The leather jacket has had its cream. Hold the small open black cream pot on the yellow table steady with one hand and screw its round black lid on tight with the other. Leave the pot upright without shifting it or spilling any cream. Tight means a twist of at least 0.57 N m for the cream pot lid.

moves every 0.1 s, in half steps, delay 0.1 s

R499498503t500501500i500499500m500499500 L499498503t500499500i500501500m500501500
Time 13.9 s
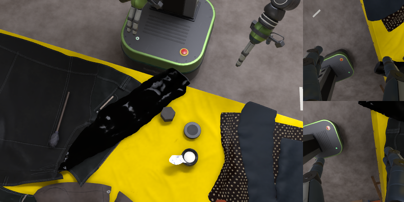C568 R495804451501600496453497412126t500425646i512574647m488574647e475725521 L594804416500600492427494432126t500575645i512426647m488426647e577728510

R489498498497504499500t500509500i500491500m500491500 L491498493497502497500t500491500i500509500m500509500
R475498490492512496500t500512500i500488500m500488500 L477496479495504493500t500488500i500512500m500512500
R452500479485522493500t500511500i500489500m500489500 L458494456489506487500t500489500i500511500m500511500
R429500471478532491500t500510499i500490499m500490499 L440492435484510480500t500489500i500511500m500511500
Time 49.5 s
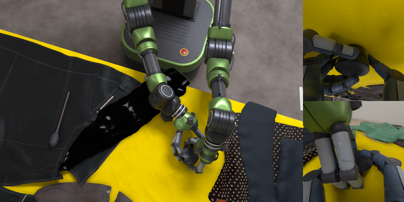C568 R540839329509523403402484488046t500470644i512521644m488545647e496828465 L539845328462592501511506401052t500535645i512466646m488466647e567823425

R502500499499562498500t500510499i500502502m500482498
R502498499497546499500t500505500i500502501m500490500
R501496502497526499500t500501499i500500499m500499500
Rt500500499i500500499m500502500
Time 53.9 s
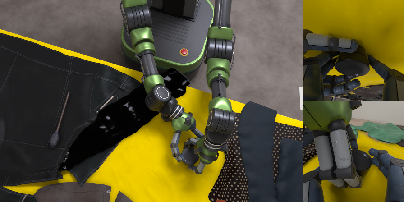C568 R540839330528522406406485469060t500463646i512536647m488545647e490823461 L539845328462592501511506401052t500535645i512466646m488466646e567824425

R500496504500496500500m500501500
Rt500505498i500497499m500496499
Rt500513497i500491498m500488499
R501498504500510500500t500521493i500485496m500480497
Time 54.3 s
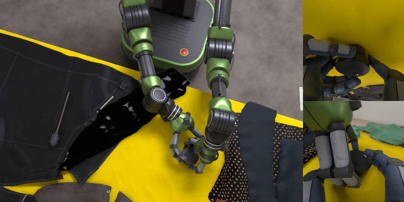C568 R540839330529522407407485467054t500467645i512531646m488544647e489823461 L539845328462592501511506401052t500535645i512466646m488466646e567824425

R503500503500530500500m500479497
R505502502500550500500t500520495i500489498m500476497
R504502500500566500500t500516497i500496500m500479498
R504500500500570500500t500513497i500500501m500480498
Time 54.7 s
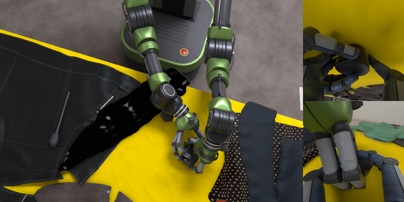C568 R541839330511523403402484485043t500471644i512516643m488546647e493827464 L539845328462592501511506401052t500535645i512466646m488466646e567824425

R502500499500564500500t500510498i500504501m500482498
R502498499499552498500t500506499i500503501m500489500
R501498502497532499500t500502500i500499500m500498500
Rt500500499i500499499m500501500
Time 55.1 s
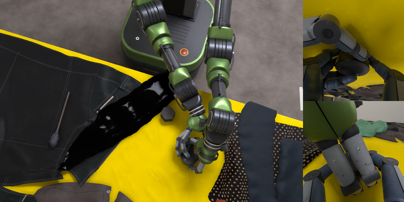C568 R541839329474523406404485523046t500470645i512518644m488546647e505822466 L539845328462592501511506401052t500535645i512466646m488466646e567823425

Rt500498500i500500499m500503500
R497498503500496500500t500497500i500503500m500504500
R496498506502480499500t500494500i500508501m500505500
R492498507502464499500t500487501i500522503m500507500
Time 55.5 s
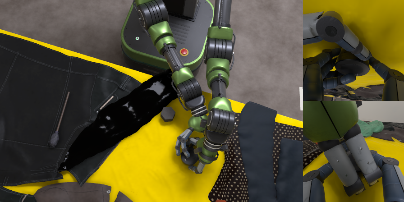C568 R541839329474522406404485523050t500467645i512519644m488549647e505822466 L539845328462592501511506401052t500535645i512466646m488466646e567824425

R490498508500446500500t500489501i500521503m500504500
R492496507498432501500t500493501i500517502m500499500
R492494507497428499500m500496500
R492488507497434497500t500504500i500496500m500498500
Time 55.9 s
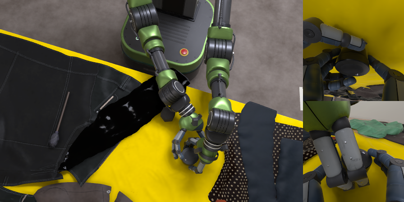C568 R540840330511524403402484485073t500456646i512541647m488552647e494828465 L539845328462592501511506401052t500535645i512466646m488466646e567824425

R494488507497456497500t500512500i500495500m500491500
Rm500488500
Rt500505500i500495500
Rt500503500i500495500m500499500
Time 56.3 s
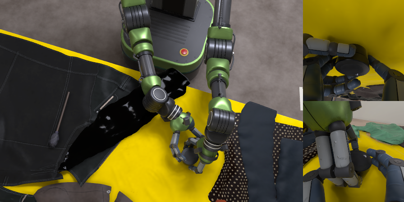C568 R540839330529522407407485468058t500466646i512536647m488545647e489823461 L539845328462592501511506401052t500535645i512466646m488466646e567824425

Rt500504499i500497500m500498500
R501498504500502500500t500513497i500492498m500490499
R503500501500518500500t500521494i500487497m500482498
R504502500500538500500t500522493i500485496m500479497
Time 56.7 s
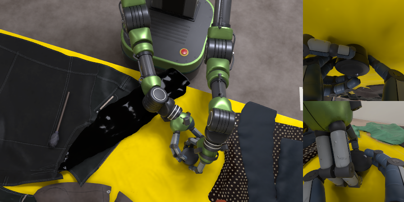C568 R540839330528522407406485468052t500469645i512530646m488545647e489823461 L539845328462592501511506401052t500535645i512466646m488466646e567824425

R504502500501558502500t500521494i500488497m500477497
R504502499500570500500t500517496i500495499m500478498
R502500499500568500500t500514497i500500501m500481498
R502500499499560498500t500511498i500504502m500483499
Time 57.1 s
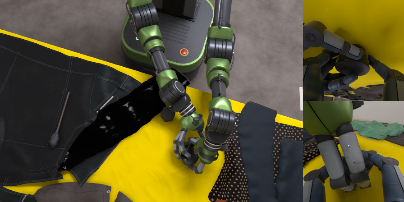C568 R541839329495523403401484501043t500471644i512517643m488546647e497828466 L539845328462592501511506401052t500535645i512466646m488466646e567824425

R500498500499542498500t500506499i500501500m500492500
R501498502497524499500t500501500i500499499m500501500
Rt500499500i500499499m500502500
R497498503500502500500t500498500i500502500m500503500
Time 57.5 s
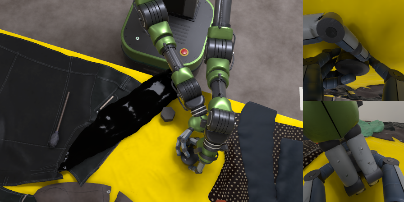C568 R541839329473522406404485524046t500470645i512518643m488547647e505822465 L539845328462592501511506401052t500535645i512466646m488466646e567823425

R495498504500490500500t500497500i500504500m500503500
R491500505500474500500t500488500i500516502m500508500
R490500508500456500500t500486500i500520502m500505500
R490496508500440500500i500518503m500501500
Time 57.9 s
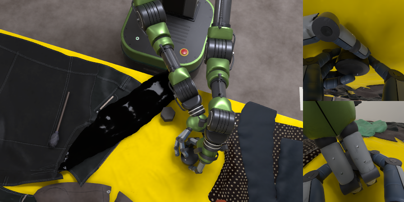C568 R540840329485523404402485512065t500460645i512530645m488554647e501827466 L539845328462592501511506401052t500535645i512466646m488466646e567824425

R493492509500430500500t500495501i500512502m500497500
R494490507497430499500t500500501i500506501m500494500
R494490507497442497500t500508501i500495500 Lt500478495m500521494
Rt500512500i500492500m500489500
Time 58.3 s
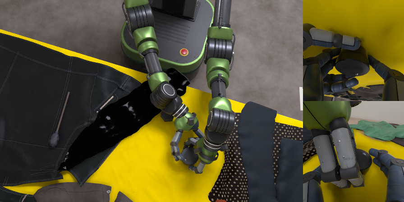C568 R540840330523523405405484473071t500457646i512541647m488549647e491825463 L539845328462592501511506401052t500535645i512466646m488466646e567824425

R498494505499484498500t500511500i500494500m500489500
Rt500505500i500495500m500488500
Ri500499500m500499500
R500498504500500500500t500508498i500493499m500494500
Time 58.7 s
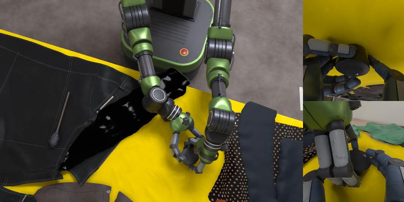C568 R540839330529522407407485467056t500466646i512534647m488543647e489823461 L539845328462592501511506401052t500535645i512466646m488466646e567824425

R501498504500508500500t500517495i500487497m500487498
R503500503500526500500t500522493i500483496m500481498
R504500500500546500500t500519494i500488497m500481497
R504502500501564502500t500519495i500491498m500476497
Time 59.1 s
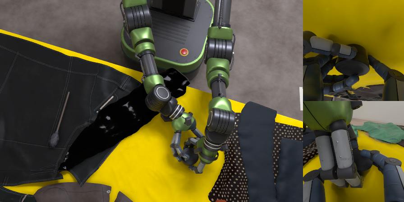C568 R540840330521523405404485475046t500471644i512521644m488545647e490825462 L539845328462592501511506401052t500535645i512466646m488466646e567824425

R504500499500570500500t500516497i500497500m500478497
R504500499500566500500t500513498i500500501m500481498
R502498499497556499500t500512498i500503501m500482498
R501498502497536499500t500510498i500504501m500484498
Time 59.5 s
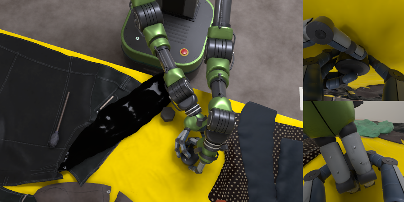C568 R541840329483523404402484513044t500470645i512517644m488545647e501826466 L539845328462592501511505401052t500536645i512466646m488466646e567824425

Rt500509498i500505501m500486498
Rt500507499i500505501m500487499
hold
Rm500485499
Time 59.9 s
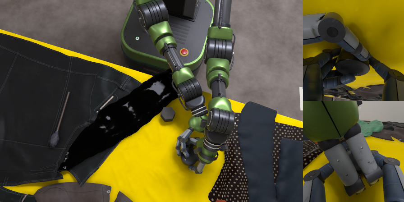C568 R541839329473522406404485524047t500469645i512522645m488545647e505821466 L539845328462592501511505401052t500536645i512466646m488466646e567824425

Rt500507499m500489499
R497498503t500502500i500499500m500496500
Rt500499500i500499500m500501500
Rt500498500i500502500m500503500
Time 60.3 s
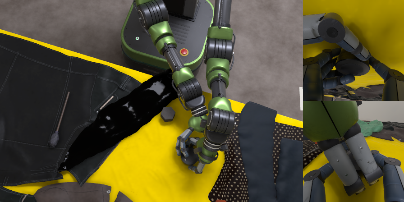C568 R541839329473522406404485524049t500468645i512522645m488546647e505821466 L539845328462592501511505401052t500536645i512466646m488466646e567824425

R497498503500498500500t500497500i500504500m500504500
R495498504500484500500t500496500i500505500m500505500
R493498505500468500500t500488500i500517501m500507500
R489498506500448500500t500490500i500516502m500503500
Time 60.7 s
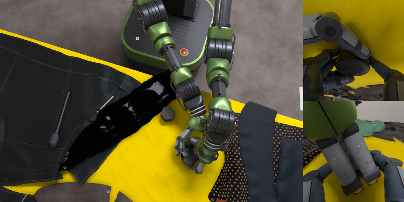C568 R540840329477523405403485519056t500465645i512526645m488550647e504823466 L539845328462592501511506401052t500536645i512466646m488466646e567824425

R490496508500432500500i500514501m500499500
R492494507497428499500m500495500
R494490507497432497500t500502500i500498500m500499500
R494490507497452497500t500511500i500494500m500492500
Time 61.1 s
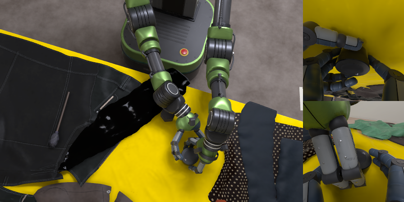C568 R540840330514524404403484482073t500456645i512541646m488550647e494828465 L539845328462592501511506401052t500536645i512466646m488466646e567824425

Rt500512500i500490500m500488500
R498494505t500505500i500495500
Rt500504500i500495500m500494500
Rt500506499m500496500
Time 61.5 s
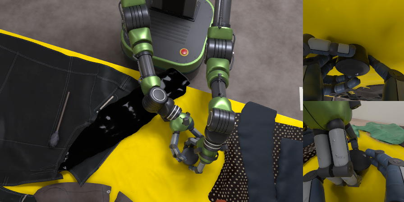C568 R539839330529522407407485467057t500465645i512534646m488543647e489823461 L539845328462592501511506401052t500536645i512466646m488466646e567824425

Rt500515497i500491499m500489499
R501498504500514500500t500522493i500485496m500482497
R503500501500534500500t500521493m500480497
R504500500501554502500t500521494i500489497m500477496
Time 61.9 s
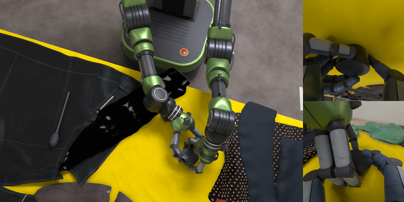C568 R540840330522523405405485474046t500471644i512521644m488545647e491826463 L539845328462592501511506401052t500536645i512466646m488466646e567824425

R504500499500568500500t500517496i500496500m500476497
R504500499500570500500t500515497i500500501m500480498
R502500499499564498500t500513498i500503501m500481498
R502498499497548499500t500507499i500501501m500490500
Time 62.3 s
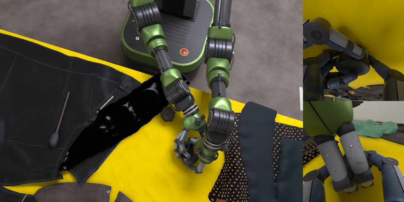C568 R541840329484524404402485513044t500470644i512518644m488545647e502826466 L539845328462592501511505401052t500536645i512467646m488466646e567824425

R501496502t500501499i500499499m500499500
Rt500499499i500500499m500502500
Rt500498499i500501499m500503500
R495498504500494500500t500497500i500504500m500504500
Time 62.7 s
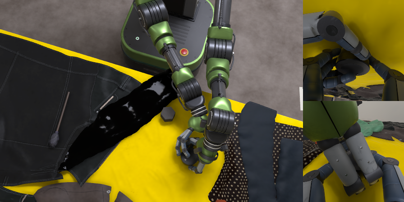C568 R541839329473522406404485524048t500468644i512518643m488547647e505822466 L539845328462592501511505401052t500536645i512467646m488466646e567824425

R493498505500478500500t500492501i500512502m500507500
R492500507501460502500t500488501i500521503
R490498508500442500500t500489501i500520503m500502500
R493496509499430498500t500494501m500497500
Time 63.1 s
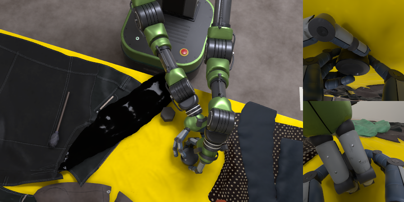C568 R540840329492524403401484505070t500457645i512535646m488553647e499828466 L539845328462592501511505401052t500536645i512467646m488466646e567824425

R492492507497430499500t500499501i500507501m500494500
R494488507497440497500t500506500i500495500m500496499
R496490506497460499500t500512500i500495500m500490500
Rt500511500m500488500
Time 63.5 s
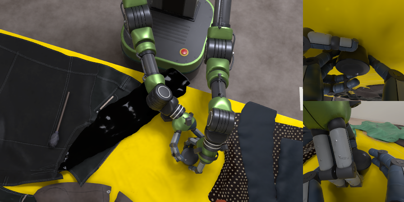C568 R540840330526523406406485470065t500460645i512537646m488547646e490824462 L539845328462592501511505401052t500536645i512467646m488466646e567824425

Rt500505500i500495500m500488500
Rt500503500i500495500m500501500
Rt500500499i500495500
R501498504499506498500t500510498i500495499m500493499
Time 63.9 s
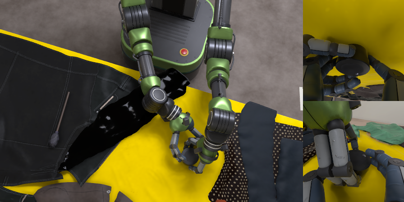C568 R539839330529523407407484467056t500465646i512533646m488544647e489823461 L539845328462592501511505401052t500536645i512467646m488466646e567824425

R503500501500522500500t500517496i500490498m500484499
R504502500500542500500t500523493i500486496m500478497
R504502500500560500500t500520494i500488497
R504502499500570500500t500520495i500491498m500475496
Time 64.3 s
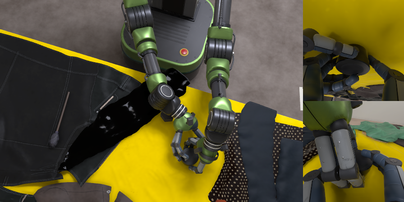C568 R540840330510523403402484487045t500471644i512520643m488545647e494828465 L539845328462592501511505401052t500536645i512467646m488466646e567824425

R502500499500568500500t500517496i500497500m500477497
R502500499499560498500t500514497i500502501m500480498
R500498500497540499500t500512498i500504502m500482499
Rt500511498i500505501m500483498
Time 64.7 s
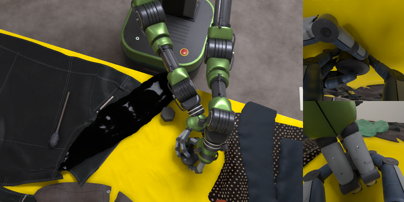C568 R541840329477523405403485519044t500470644i512518643m488545647e503825466 L539845328462592501511505401052t500536645i512467646m488466646e567824425

Rt500510498i500504501m500484498
Rt500510498m500482498
hold
Rt500509499m500485499
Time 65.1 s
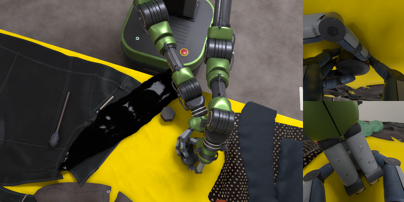C568 R541840329473522406404485524047t500470644i512522645m488545647e505821466 L539845328462592501511505401052t500536645i512467646m488466646e567824425

R499498503t500504500m500494500
R500498500t500499500m500501500
Rt500498500i500502500m500502500
R499498503500500500500t500497500i500503500m500503500
